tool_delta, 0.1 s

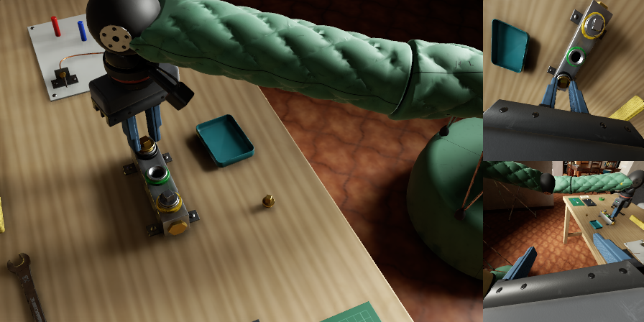R 174 433 1071, 13 38 -92, -94 -26 -24, 110. L -130 621 568, 0 100 0, -80 0 -61, 23. Camera 693, 1 76 65, 100 -2 0

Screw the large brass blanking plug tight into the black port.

R500500500500500500500 L501500500500500500477
